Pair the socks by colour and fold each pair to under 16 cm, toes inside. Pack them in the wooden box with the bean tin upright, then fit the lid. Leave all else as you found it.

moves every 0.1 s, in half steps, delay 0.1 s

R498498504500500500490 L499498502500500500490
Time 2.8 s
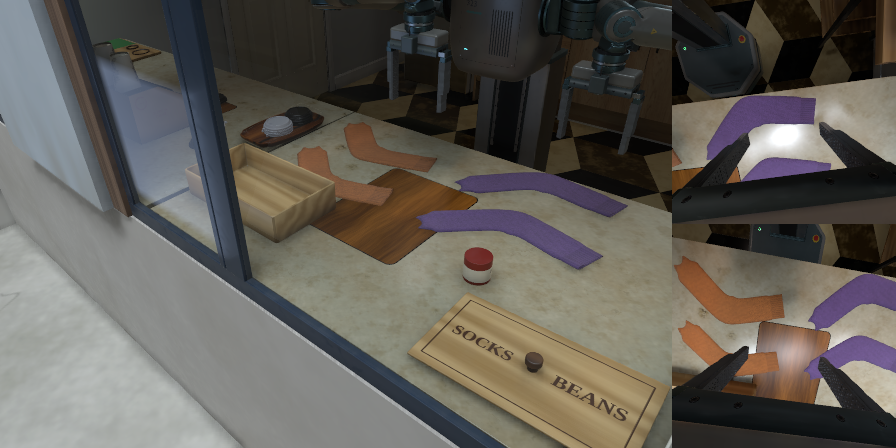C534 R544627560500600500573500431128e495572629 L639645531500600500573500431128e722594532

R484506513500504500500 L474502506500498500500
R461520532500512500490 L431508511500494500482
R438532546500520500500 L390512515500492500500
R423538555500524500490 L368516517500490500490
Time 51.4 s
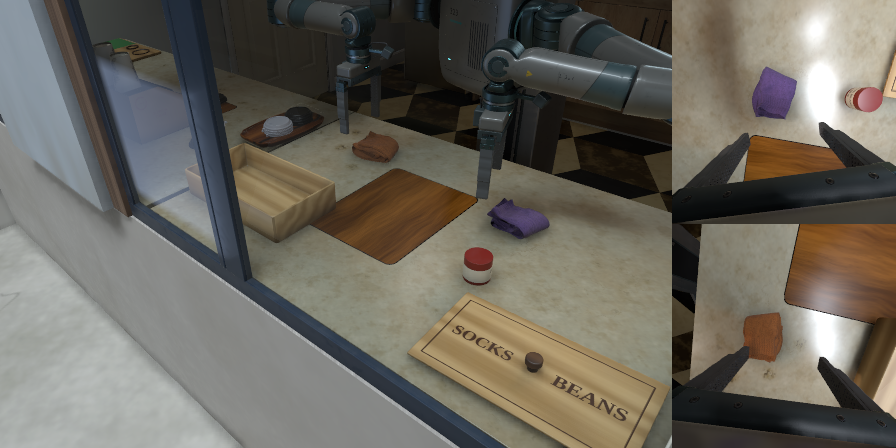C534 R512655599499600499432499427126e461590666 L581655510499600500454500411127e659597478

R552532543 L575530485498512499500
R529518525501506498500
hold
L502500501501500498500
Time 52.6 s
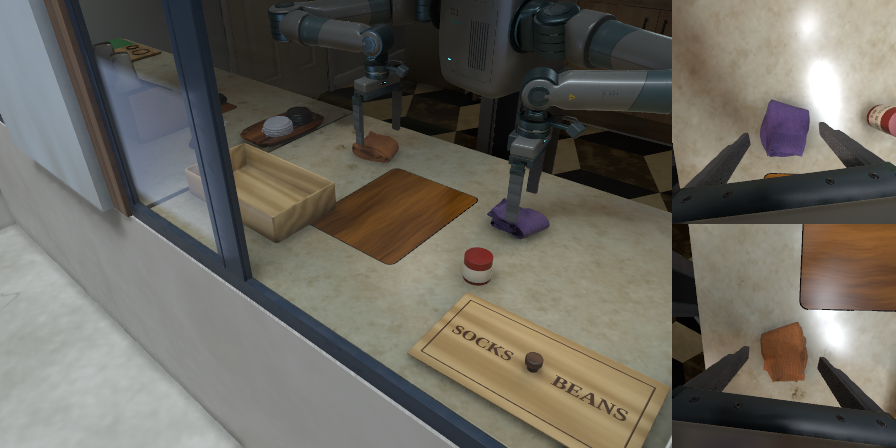C534 R523672605500600500422500438126e461602663 L597672506500600500443501418127e678596485

R501572503 L501572503
R501552503 L501550503
hold
hold
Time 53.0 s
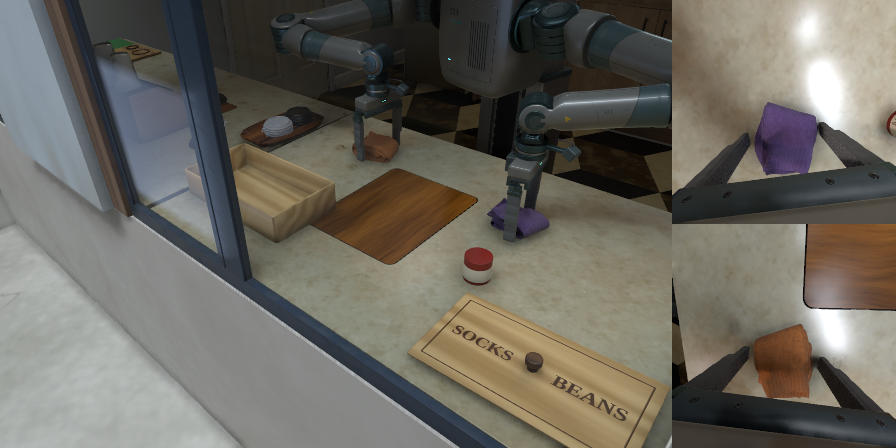C534 R523682605500600500422500438126e462609663 L597682506500600500443500418127e677598485

R501500503499500502460 L501498503499500502460
R501498503500500500460 L501498503500500500460
R499498502500500500460 L499498502500500500460
R499498502500500500490 L499498502500500500490
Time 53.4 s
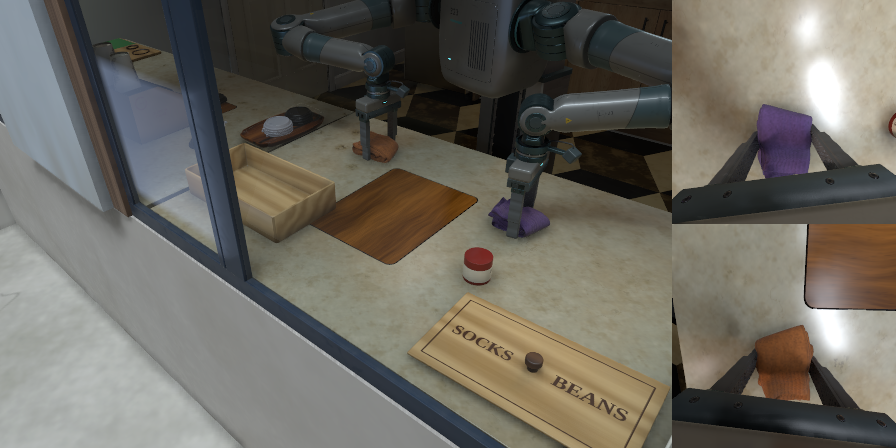C534 R523682605500600500422500438075e462609663 L597682506500600500443500418087e677598485

R499498502500500500490 L499498502500500500490
R501498503500500500490 L501498503500500500490
R501498503500500500490 L501498503500500500490
R502498501500500500490 L501498503500500500490
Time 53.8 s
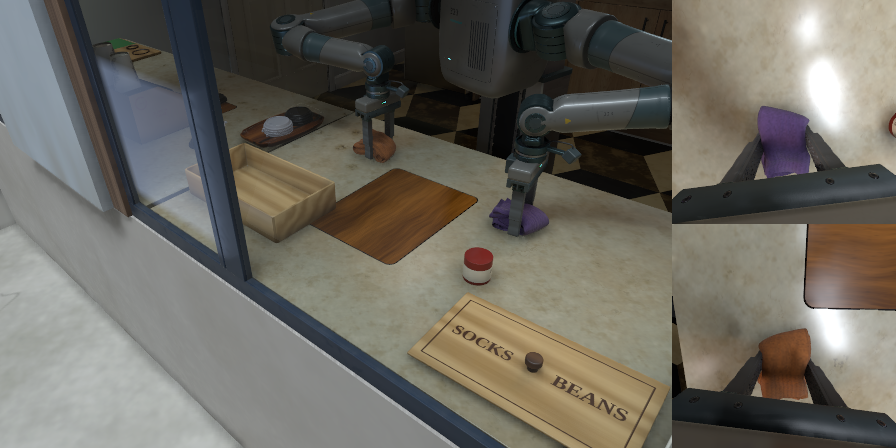C534 R523682605500600500422500438064e462609663 L597682506500600500443500418057e677598485

R501500503500500500490 L501498503498500499490
R499500502500500500490 L501498503498500499490
R499500502500500500490 L499498502500500500490
R499498502500500500490 L499498502500500500490
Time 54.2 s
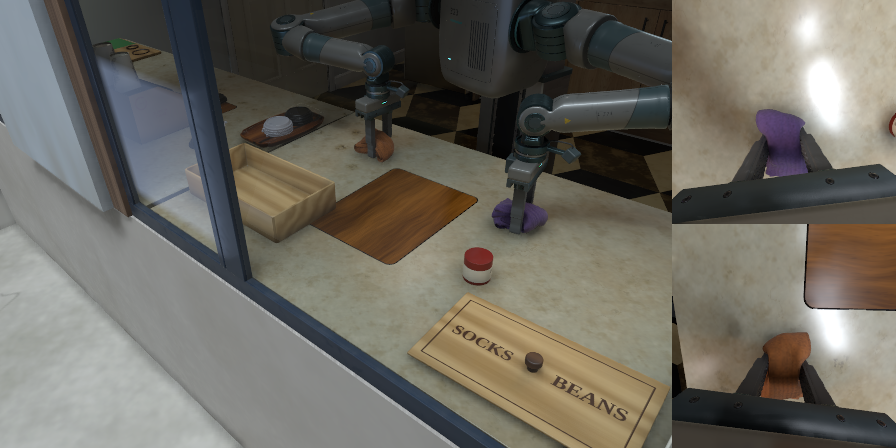C534 R523682605500600500422500438044e462609663 L597682506500600500443500418038e677598485

R501498503500500500490 L499498502499500502490
R501498503500500500490 L501498503499500502490
R501500503500500500490 L501498503500500500490
R501500503497500501490
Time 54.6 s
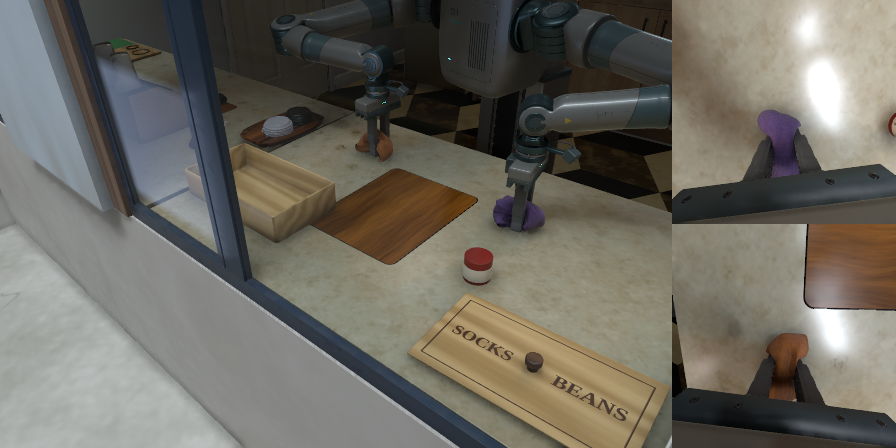C534 R523682605500600501422501438027e462609663 L597682506500600500443500418024e677598485

hold
hold
R501496503500500500500 L501494503
R501480503 L499478502
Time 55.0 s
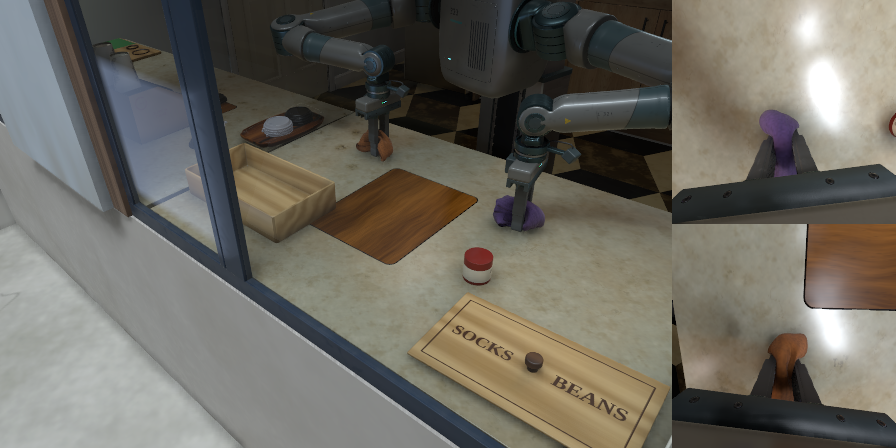C534 R523682605500600499422499438024e462610663 L597682506500600500443500418024e677598485

R500458500 L500456500
R500428500 L499428502
R501406503 L501406503
R501390503e495414496 L501390503
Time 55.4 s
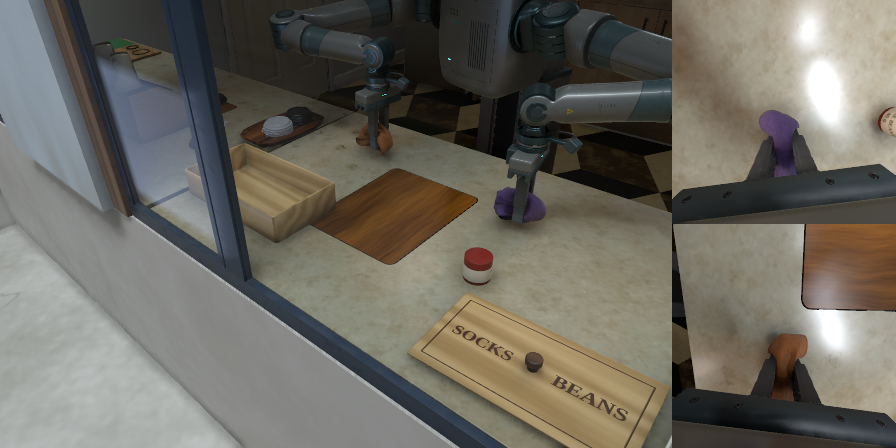C534 R523675605500600500422500438023e462606663 L596675506500600500443500418024e678597485

R501384503 L501382503
R501382503 L501380503
R501388503 L501386503
R501418503 L501418503
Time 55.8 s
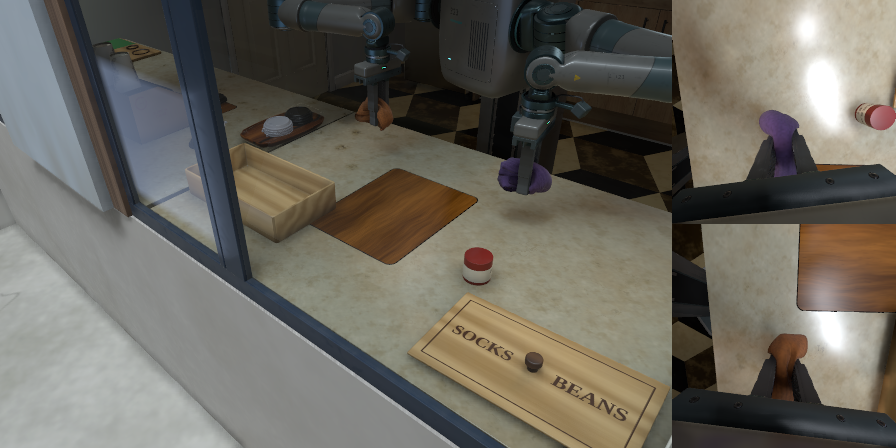C534 R523656605500600500422499438023e461591663 L597656506500600500443500418024e679594486

hold
hold
hold
hold
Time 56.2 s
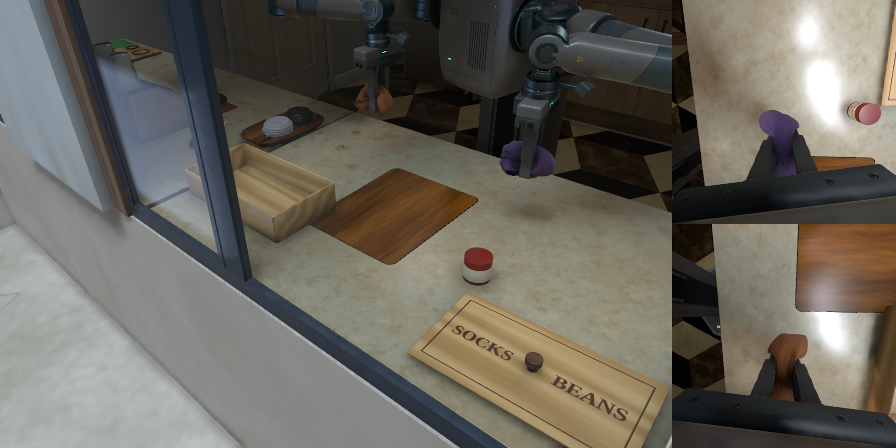C534 R523648605500600500422500438023e462584663 L597648506500600500443500418024e678593485

hold
hold
hold
R500500504
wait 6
R494498500 L454498511499502502500
R488498497500498500500 L408498519e384512450
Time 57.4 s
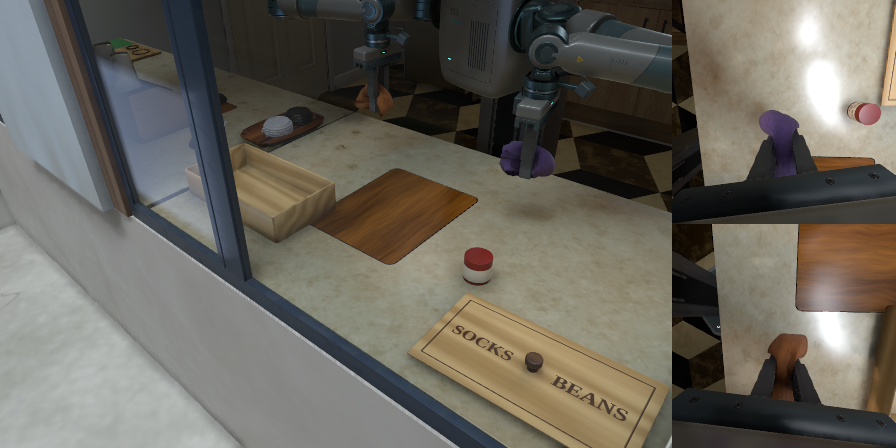C534 R523648605500600500422500438023e461584663 L597648506500600500443500418024e676594484

R483500495 L368500526500504500500e336516437
R479500494 L355500527500506500500e318514447
R481500494500498500500 L356502530e326512461
R483496495500496500500 L358500530497506501500
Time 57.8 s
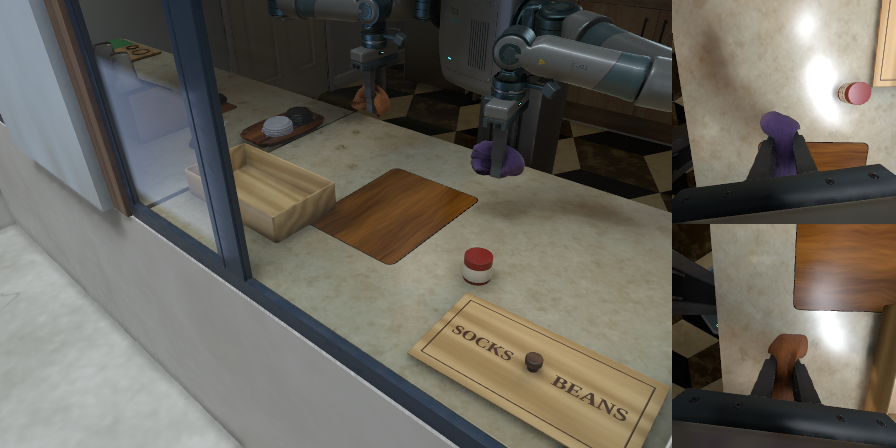C534 R520648604500600500422500437023e461585665 L576649509501600501441501419024e649596475

R483496495 L359500528
R483498495500496500500 L356500530499506502500
R481500494 L357500528
R481498492 L356500530499506502500
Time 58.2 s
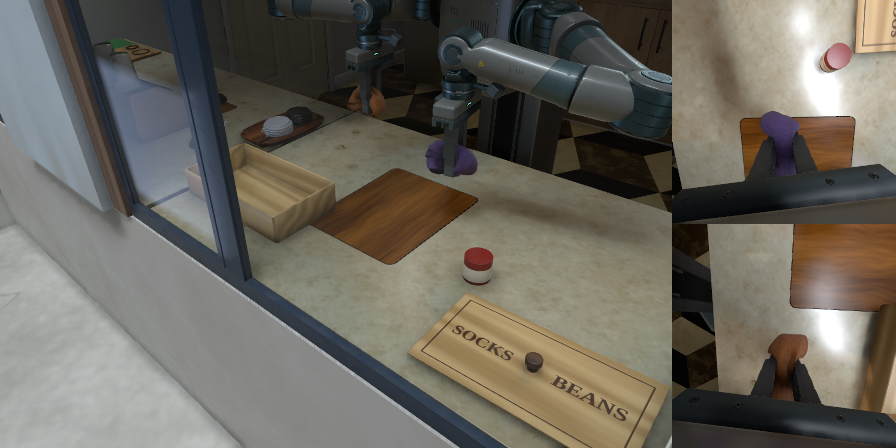C534 R518648603500600500424500436023e461585665 L555649513501600500439500420024e628598474

R483498493497496501500 L357500528
R483498495 L357500528499506502500
R483498495 L357500528
R483498495500498500500 L357500528499506502500e370494542
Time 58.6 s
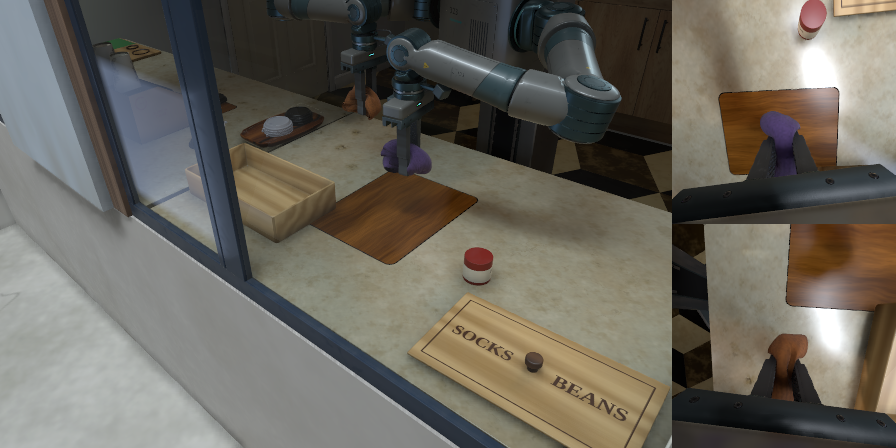C534 R514648602500600500425500434023e461585667 L531649518501600500437501422024e603599477

R483498493500496500500e500502506 L357500528e373494552
R481498494 L358500526498506504500e375494557
R481496494500496500500 L358498526e382494562
R483500495 L359502527498506504500
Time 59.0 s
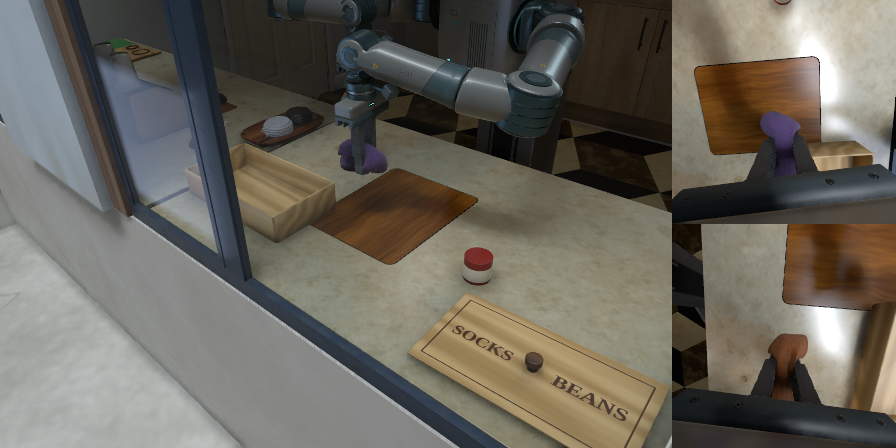C534 R511648600500600500426500433023e461586668 L504649523501600500435501424024e576598488

R483500493500496500500 L358502526
R483498493 L358500526499506502500
R481498492 L358500526
R483498493500498500500 L363504524498506504500
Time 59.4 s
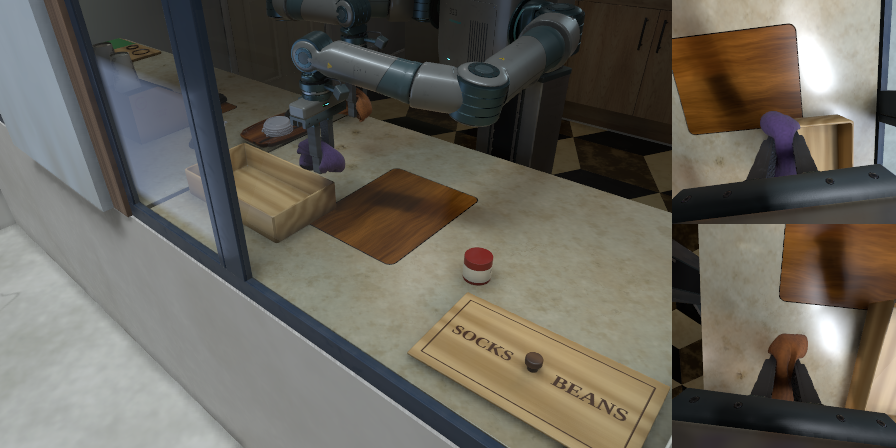C534 R508648599500600500427500431023e460586669 L481650528501600501433501426023e557596502

R483498493500496500500 L386522520
R483498493 L415546513
R484498491499496502500 L452574506
R484498491 L478596500499502502500e483550525
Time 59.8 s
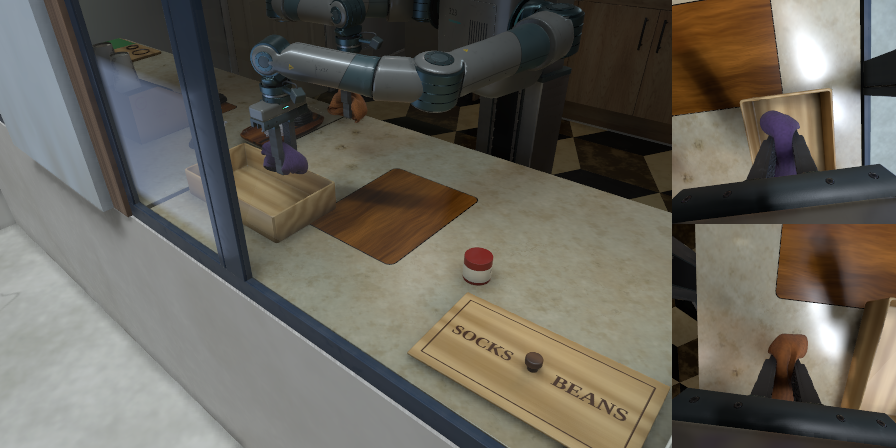C534 R504648598500600500428500430023e460587669 L462655532501600500431501428023e544598516

R484498491500496500500 L496604498e495554511
R484498491500496500500 L503602499
R483498493 L503588499
R483498493 L502576501499500502540
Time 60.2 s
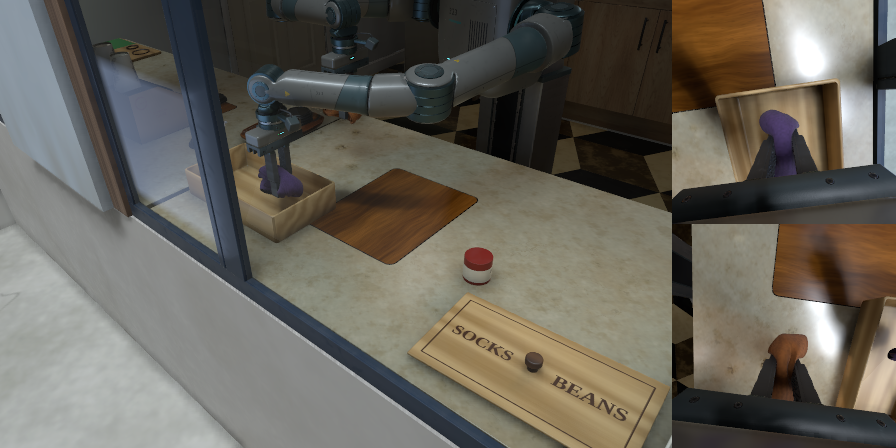C534 R502648596500600500430500429023e460587670 L460670531500600500431500428023e544604517

R489498495500498500500 L502548501499500502540
L504524502500500500540
L504506500500500500540
L503500499500500500540
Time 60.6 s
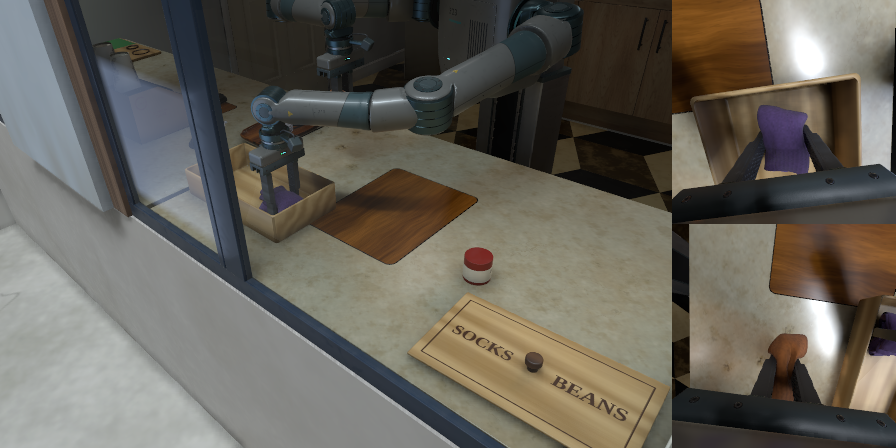C534 R499648595500600500430500428023e460587670 L460680532500600500430500428064e545610517

L502498501500500500520
hold
hold
hold
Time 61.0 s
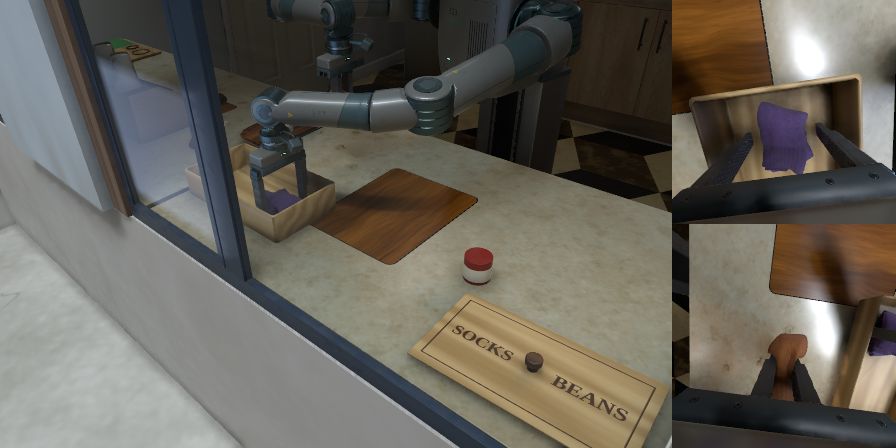C534 R499648595500600500430500428023e460587670 L460680532500600500430500428115e544610517

hold
hold
L503498499
R503498497
hold
L503496499
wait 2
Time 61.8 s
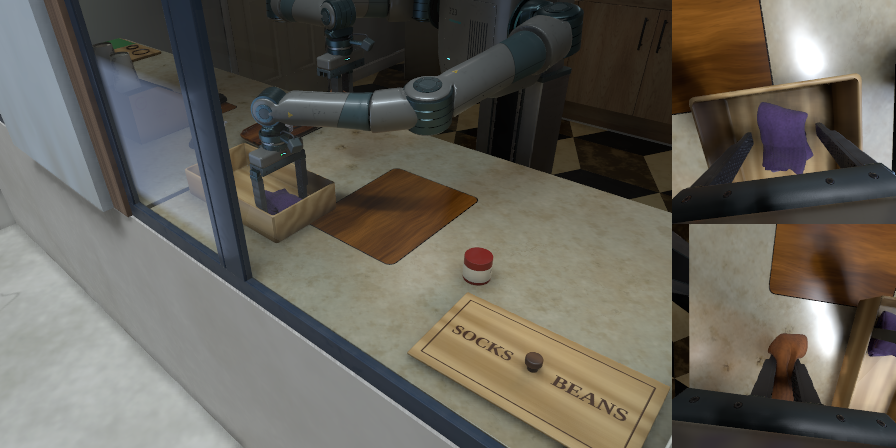C534 R499648595500600500430500428023e460587670 L460680531500600500430500428115e544610517

hold
hold
L504450502
L504404502
L504364500e496424494
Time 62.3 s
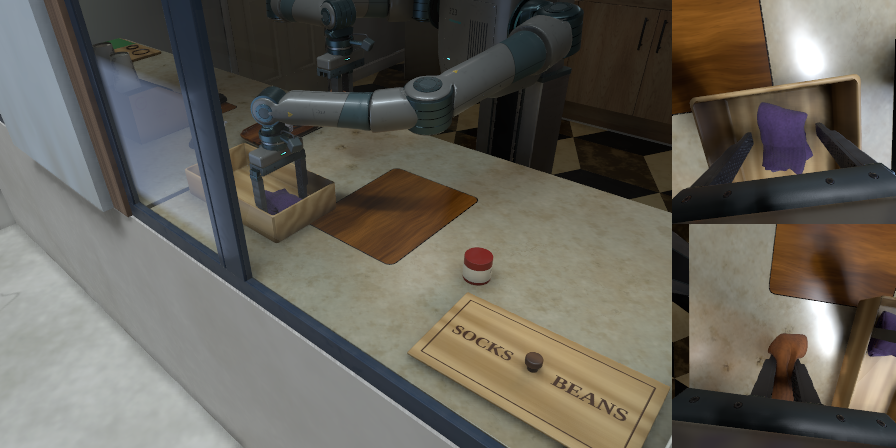C534 R499648595500600500430500428023e460587670 L460679531500600500430500428115e545610517

R504496502 L510360496500496500497
L531380482500488500500
R494498498 L554410468500476500496
R458500481 L583446450500464500500
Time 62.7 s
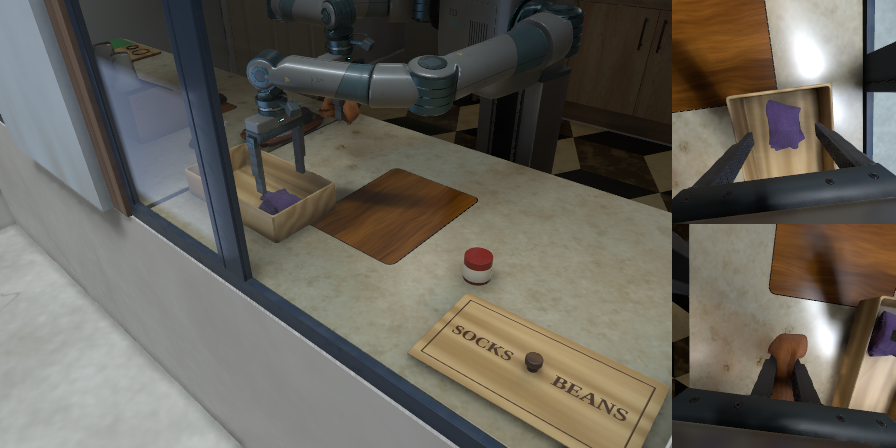C534 R499648595500600500430500428023e460587670 L462657531500600500432500427112e545598514

R416502461 L606474436500452500496
R383502448e500504494 L622492425501446498500
R368504444 L627500422503444499496
R364502442 L630502421503442499500
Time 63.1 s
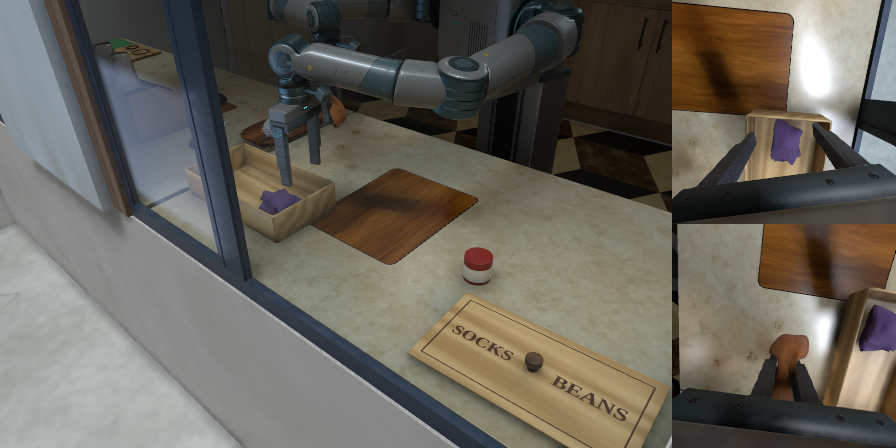C534 R486648589501600500430501428023e460588669 L479650519499600499455499411100e564597496

R364502442 L631500422501442498496e620510424
R364502442 L630500421501442498500e621510433
R363502444 L630500421501442498496e619506441
R363502444 L629502423501442498500e625508448
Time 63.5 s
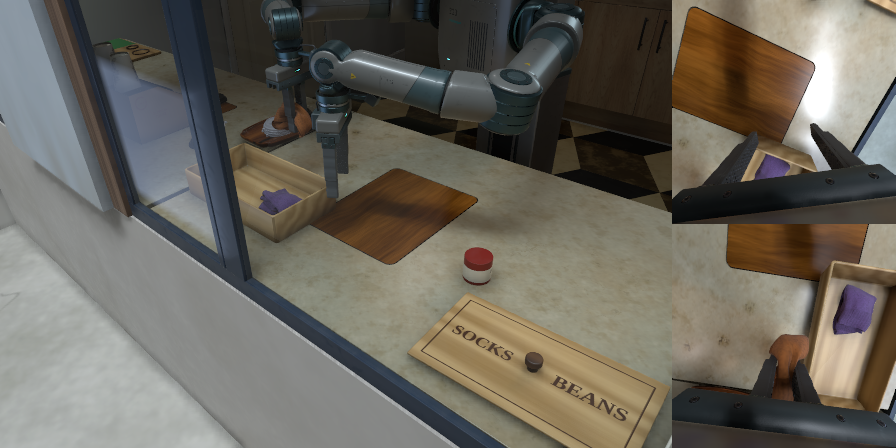C534 R463649579502600500430501428023e461589663 L500650506499600499487499401092e584599484

R363502444 L629502423501442498496e627506455
R367502445 L625500426501444498500e625504463
R373504446 L620500428501446498496
R391518455 L620500428501446498500
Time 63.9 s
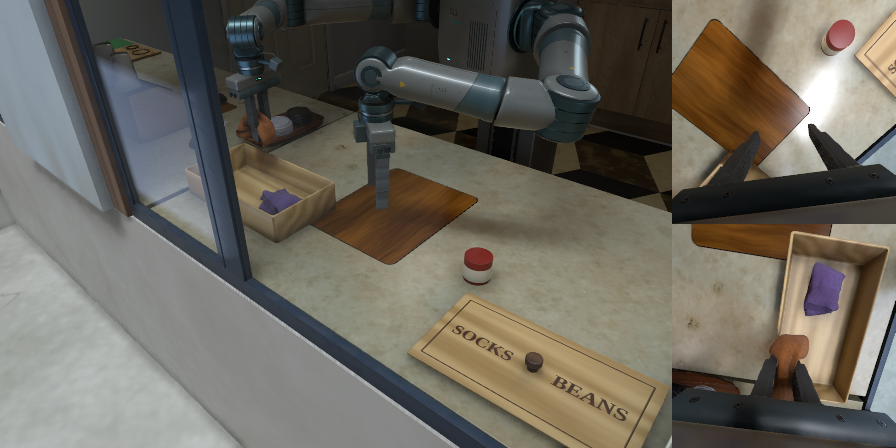C534 R443650571502600500430502428023e463589654 L518651494499600500516500401088e601599478

R413538464 L621500426501446498495
R444568479 L626498424500444500500
R470592490 L626498424500444500497
R490604498 L623504427500446500500
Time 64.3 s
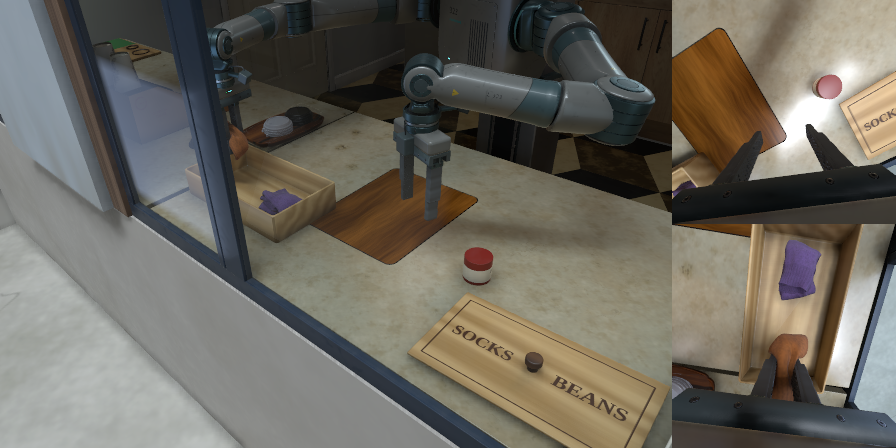C534 R428655564501600500430501428023e468591639 L538651481500600500546500411079e622599474

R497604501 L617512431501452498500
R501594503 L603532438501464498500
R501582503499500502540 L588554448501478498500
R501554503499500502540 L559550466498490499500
